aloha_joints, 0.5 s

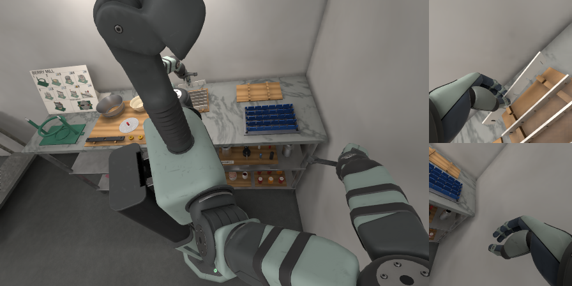R joints 152 36 28 128 18 8 -40, 483 -133 302, 14 8 -99, 85 49 17, 14, tips 13 26 105, 20 53 106, 5 52 106, -9 34 55. L joints 91 109 63 66 35 11 -56, 184 791 84, -1 0 -100, -27 -96 0, 0, tips 12 -34 105, 20 -47 105, 5 -46 106, -8 -34 53. Torso joints 829. Base. Camera 85 -301 862, 9 58 -81, 93 -34 -13
[1.589, 1.896, 1.097, 1.146, 0.611, 0.197, -0.986, 0.00, 0.012, -0.034, 0.105, 0.020, -0.047, 0.105, 0.005, -0.046, 0.106, -0.008, -0.034, 0.053, 2.655, 0.633, 0.484, 2.227, 0.317, 0.136, -0.696, 0.17, 0.013, 0.026, 0.105, 0.020, 0.053, 0.106, 0.005, 0.052, 0.106, -0.009, 0.034, 0.055, 0.829, 0.000, 0.000, 0.000]

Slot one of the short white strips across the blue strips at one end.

[1.554, 1.958, 1.178, 1.303, 0.620, 0.227, -1.066, 0.00, 0.013, -0.038, 0.104, 0.020, -0.045, 0.104, 0.005, -0.043, 0.104, -0.008, -0.034, 0.053, 2.657, 0.635, 0.482, 2.229, 0.317, 0.136, -0.698, 0.17, 0.012, 0.026, 0.105, 0.020, 0.053, 0.106, 0.005, 0.052, 0.105, -0.009, 0.034, 0.055, 0.829, 0.000, 0.000, 0.000]
